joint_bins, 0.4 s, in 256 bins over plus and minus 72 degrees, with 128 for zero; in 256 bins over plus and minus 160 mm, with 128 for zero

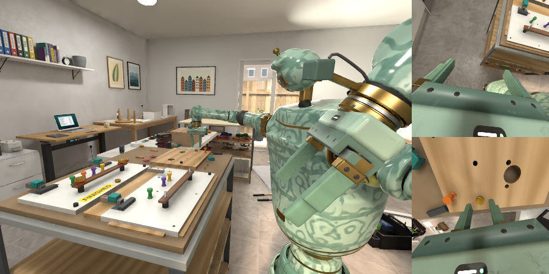R joints 100 90 -82 82 129 -117 -42, 411 -622 74, 0 0 -100, 96 -29 0, 38. L joints 149 100 -89 134 146 -115 55, 369 372 254, 54 -22 -81, -38 -92 -1, 110. Torso joints 227. Base. Camera 520 610 376, -13 -97 -20, -99 13 2

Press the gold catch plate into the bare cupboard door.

126 128 126 129 125 134 125 87 128 128 128 128 128 128 128 255 128 128 128 128
